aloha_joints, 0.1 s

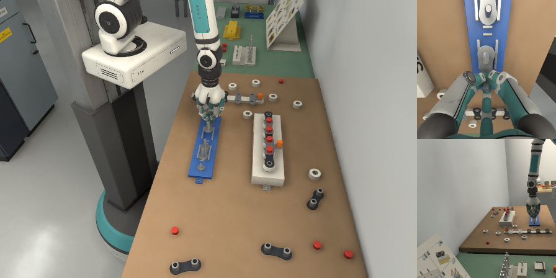R joints -16 27 144 3 10 -137, 346 85 914, -1 1 -100, -87 50 1, 4, tips 0 -9 147, 9 -3 147, 7 7 147, -6 9 147, -10 -4 147. Torso joints 793. Base. Camera 805 -649 1620, -39 61 -69, 85 53 0
[-0.279, 0.467, 2.510, 0.055, 0.169, -2.397, 0.03, 0.000, -0.009, 0.147, 0.009, -0.003, 0.147, 0.007, 0.007, 0.147, -0.006, 0.009, 0.147, -0.010, -0.004, 0.147, 0.793, 0.000, 0.000, 0.000]

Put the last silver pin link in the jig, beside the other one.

[-0.247, 0.520, 2.497, 0.004, 0.125, -2.386, 0.01, 0.002, 0.007, 0.137, -0.005, 0.001, 0.138, -0.006, -0.008, 0.134, 0.005, -0.008, 0.134, 0.010, 0.003, 0.133, 0.793, 0.000, 0.000, 0.000]
